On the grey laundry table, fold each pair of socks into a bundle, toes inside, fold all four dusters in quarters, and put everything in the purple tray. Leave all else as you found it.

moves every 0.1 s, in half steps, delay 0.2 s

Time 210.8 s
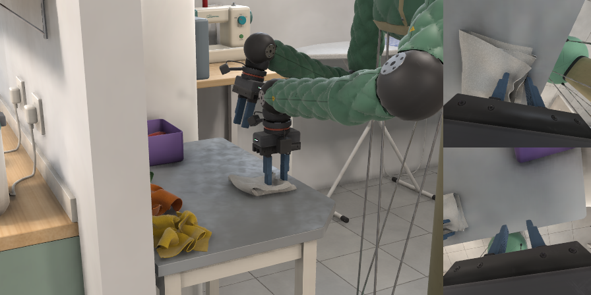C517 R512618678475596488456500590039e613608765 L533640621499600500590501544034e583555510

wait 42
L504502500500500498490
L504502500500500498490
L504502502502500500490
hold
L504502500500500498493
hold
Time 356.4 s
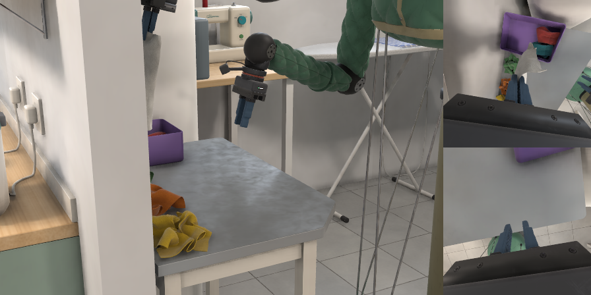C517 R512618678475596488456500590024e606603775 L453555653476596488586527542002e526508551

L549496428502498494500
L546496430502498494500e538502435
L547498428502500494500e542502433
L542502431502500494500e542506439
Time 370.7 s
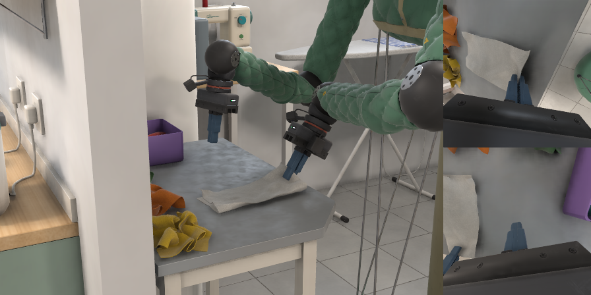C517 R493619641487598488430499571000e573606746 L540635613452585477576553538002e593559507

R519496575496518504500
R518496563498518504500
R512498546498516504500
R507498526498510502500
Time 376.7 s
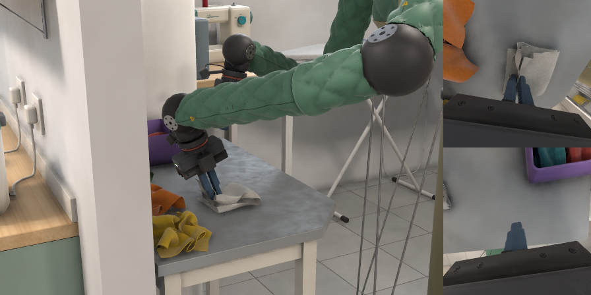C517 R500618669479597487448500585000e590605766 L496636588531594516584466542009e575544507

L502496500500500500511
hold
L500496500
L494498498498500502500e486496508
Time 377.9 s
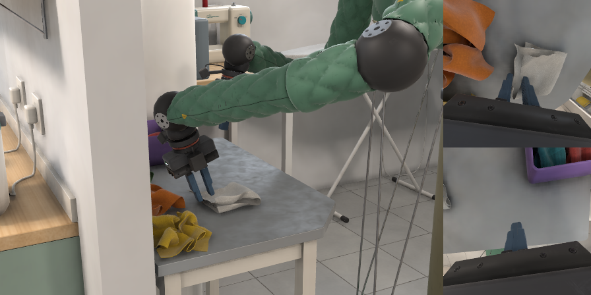C517 R500618669479597487448500585000e590605766 L491635585527595514585469542023e573542508

L504452500494500512503
L504450500496500512500
L506456504496500510505
L514468506494500510500e500484492
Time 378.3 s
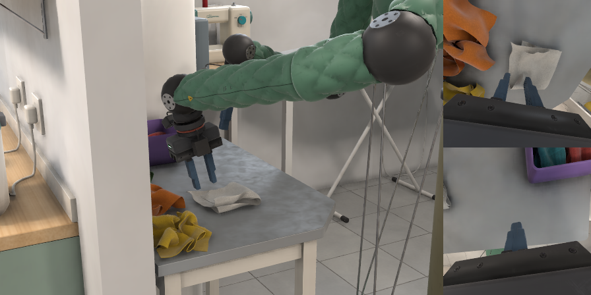C517 R500618669479597487448500585000e590605766 L491626585519598510588479543030e575538504

L520474513494500510505e502486492
L529478517496500510500
L541480523496500510505
L545482524496500510500
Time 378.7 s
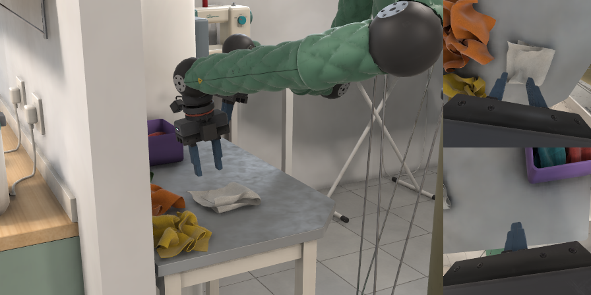C517 R500618669479597487448500585000e590605766 L494620587512599506589487544040e577534501

L543484526494500510505
L537488521494500510500
L527490517496500510500
L516494509498500506500
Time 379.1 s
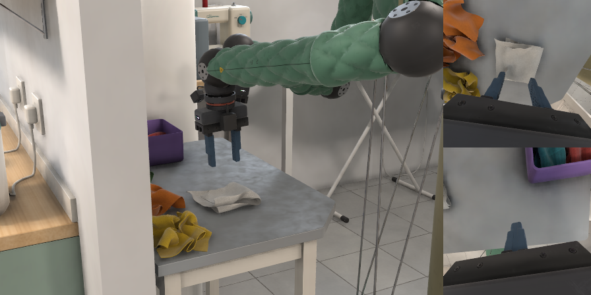C517 R500618669479597487448500585000e591605766 L503616592504600502590496544050e581534498

hold
L502498502
hold
hold
hold
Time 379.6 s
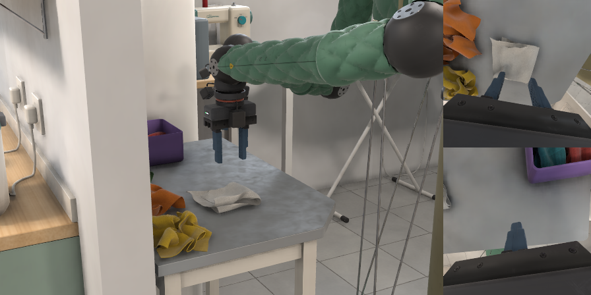C517 R500618669479597487448500585000e590605766 L505616593500600500590500544050e582534497

L502512500
L500526502
L498538502
L496542502500500502497e492516514
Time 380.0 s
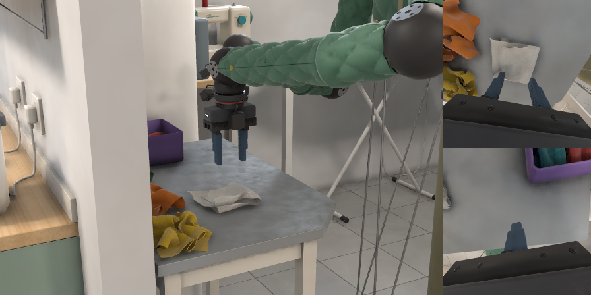C517 R500618669479597487448500585000e590605766 L505618593500600500590500544050e582535497

L496546502
L498546504500500500500
L500544504
L500540502
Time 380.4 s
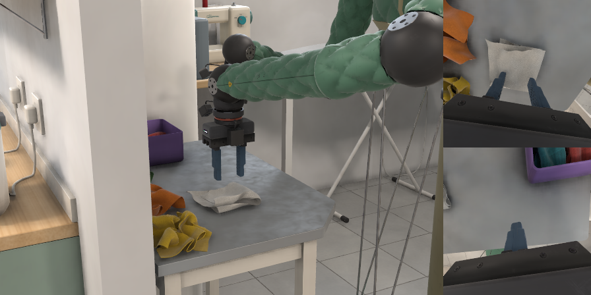C517 R500618669479597487448500585000e590605766 L504628594500600500590500544047e582538499

L500536500
L502532500
L502524500
L502518502
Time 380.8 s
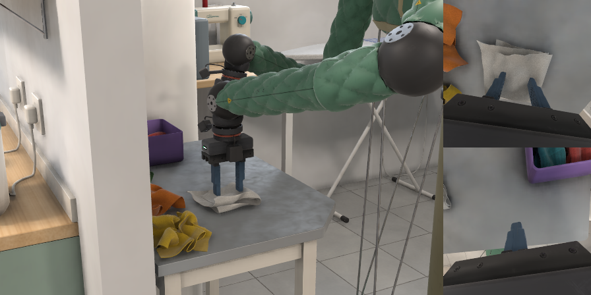C517 R500618669479597487448500585000e590605766 L504637594500600500590500544047e582543502

hold
L502500502
hold
hold
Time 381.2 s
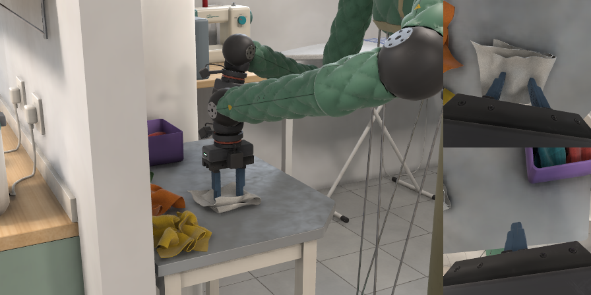C517 R500618669479597487448500585000e590605766 L504640594500600500590500544047e582545503

L502500502500500500495
hold
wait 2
L502500500500500500497
hold
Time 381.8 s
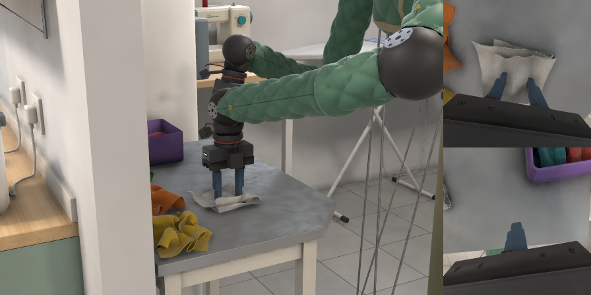C517 R500618669479597487448500585000e590605766 L504640594500600500590500545042e582545503

hold
hold
L502500502500500500495
hold
L504500502500500498497
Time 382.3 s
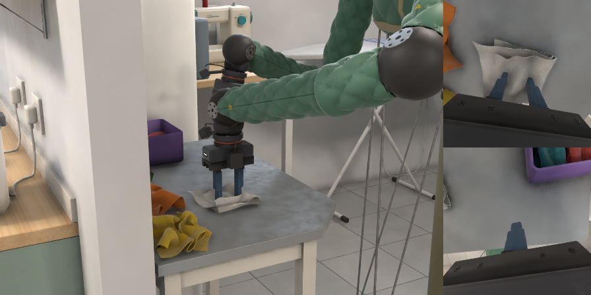C517 R500618669479597487448500585000e590605766 L504640594499600500590501544035e582545503

hold
hold
hold
L502500500500500500495
hold
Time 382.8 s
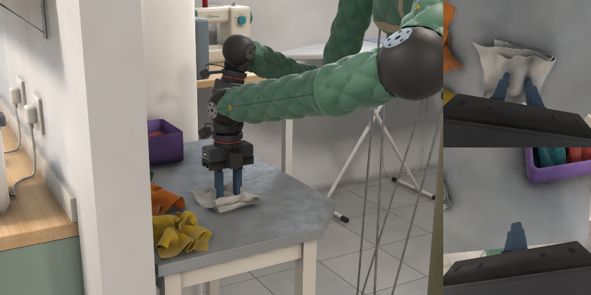C517 R500618669479597487448500585000e590605766 L504640594500600500590500544032e582545503

L502500502500500500497
hold
hold
hold
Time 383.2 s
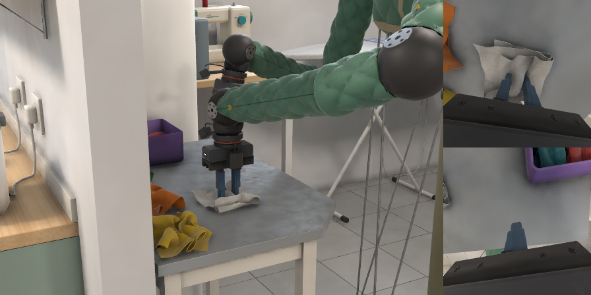C517 R500618669479597487448500585000e590605766 L504640594500600500590500544025e582545503

L504500500502500500495
hold
hold
L502500502
L502500502500500500495
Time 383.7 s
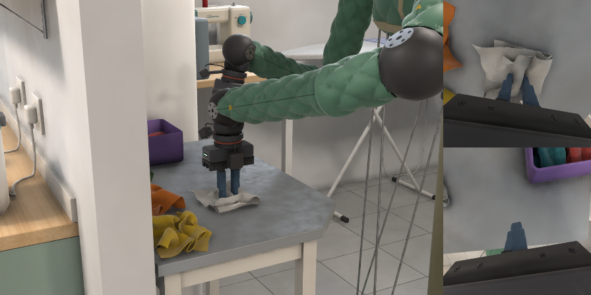C517 R500618669479597487448500585000e590605766 L504640594499600500590500544020e582545503

hold
L502500500500500498497
hold
hold
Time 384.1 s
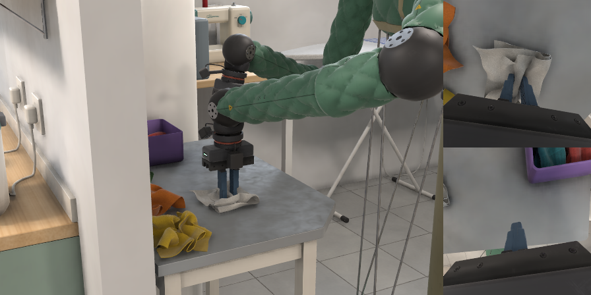C517 R500618669479597487448500585000e590605766 L504640594499600500590500544015e582545503

hold
L504500500500500500496
hold
L502500502
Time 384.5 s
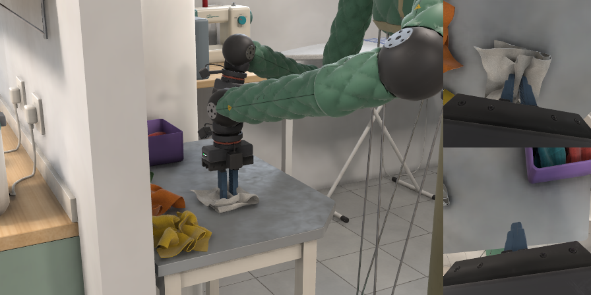C517 R500618669479597487448500585000e590605766 L504640594500600501590500545012e582545503

hold
L502500500500500500497
L502500500500500500497
L502500502500500500497
L502500502500500500497
L502500500500500500497
L504500500500500500497
L504500502500500500497
L502500502
L502500502500500500497
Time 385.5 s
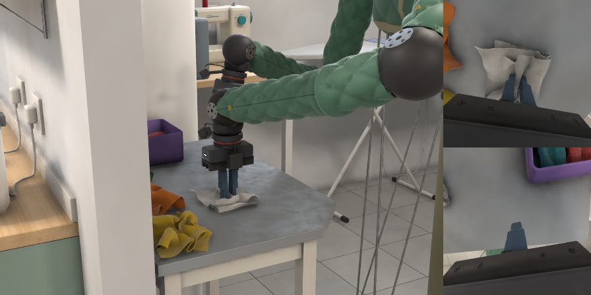C517 R500618669479597487448500585000e590605766 L504640594500600501589500545012e582545503

L502496500
L502490500
L502482502
L502476502e490488500
L502474500498500500497
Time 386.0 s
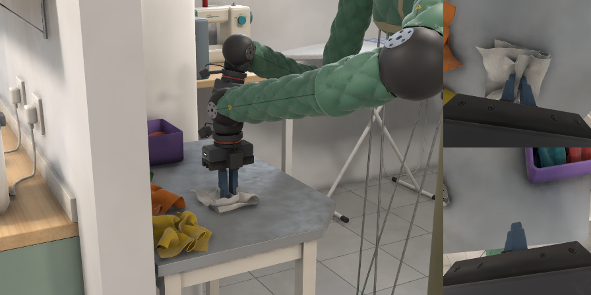C517 R500618669479597487448500585000e590605766 L504639594500600501589500545011e582545503

L502474500
L502478502500500500500
L502480502
L502486500
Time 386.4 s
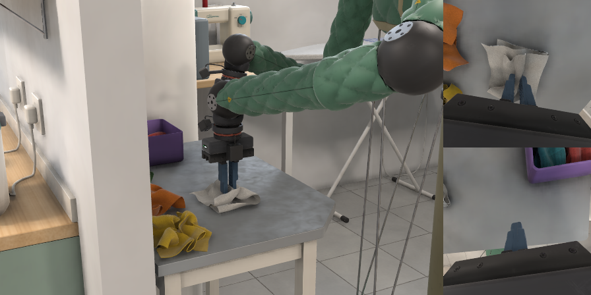C517 R500618669479597487448500585000e590605766 L504635594500600500589500545011e581542502

L502492500
hold
hold
L502504500
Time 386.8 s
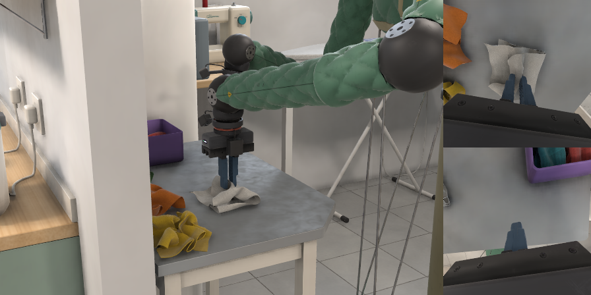C517 R500618669479597487448500585000e590605766 L504632594500600500589500545011e581541501

L502512500
L502518502
L502520502
L502522502
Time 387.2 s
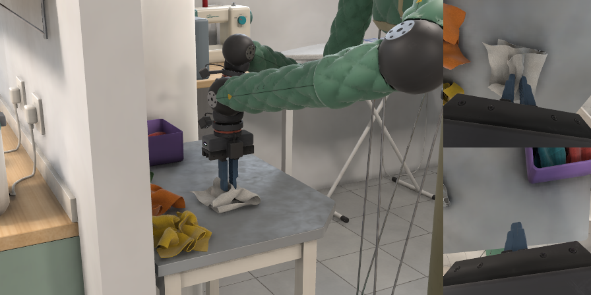C517 R500618669479597487448500585000e590605766 L504634594500600500589500545011e582542501

L502520500
L502516500
L502510502500500500503
hold
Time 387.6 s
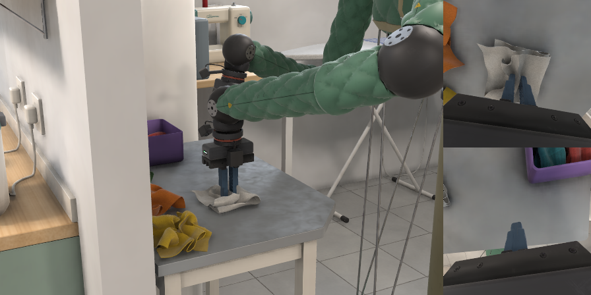C517 R500618669479597487448500585000e590605766 L504639594500600500589500545011e582544503

L500502500500500500510
L500502500
L500500500500500500507
hold
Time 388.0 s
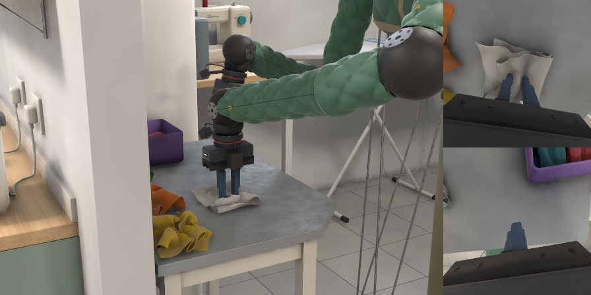C517 R500618669479597487448500585000e590605766 L504640594500600500589500545021e582545503

L502500500500500502508
hold
L502500500500500500507
hold
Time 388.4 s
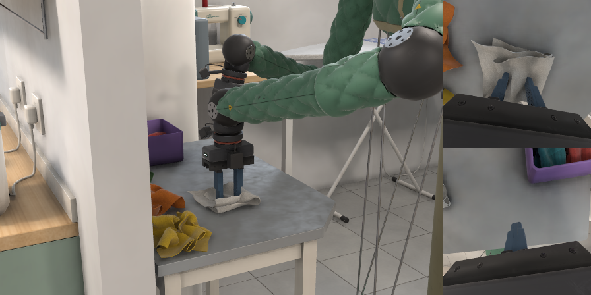C517 R500618669479597487448500585000e590605766 L504640594500600500589500545035e582545503

L500500502500500500508
hold
hold
L502500500
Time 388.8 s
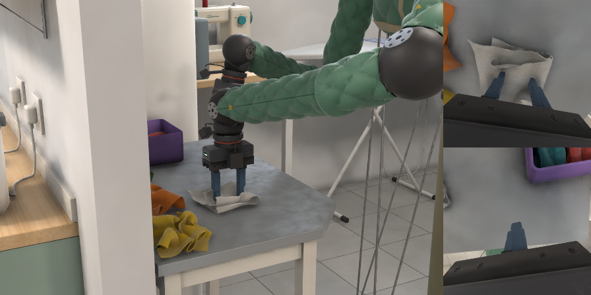C517 R500618669479597487448500585000e590605766 L504640594500600500589500545050e582545503

L502502498
L504502496500496500500
L506502492500492500500
L508502488500492498500
L511502484500492498500
L513502480500490500500
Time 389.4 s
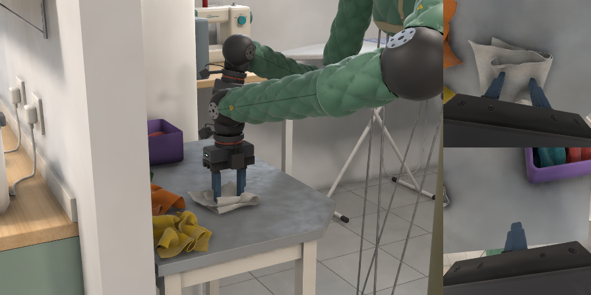C517 R500618669479597487448500585000e590605766 L504640593499600500588500548050e583545503

L513502480500490500500
L513502480500490498500
L513502482500490498500
L511502484500490500500e504496496
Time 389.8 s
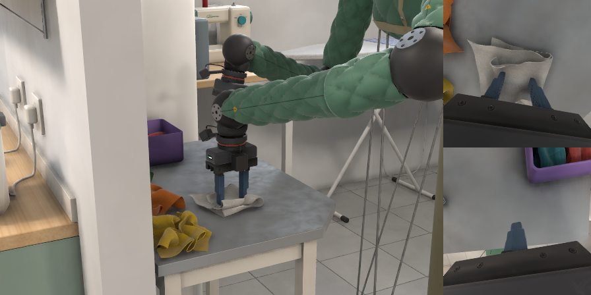C517 R500618669479597487448500585000e590605766 L506640589499600500585500553050e586545500

L508502488500490500500
hold
hold
hold
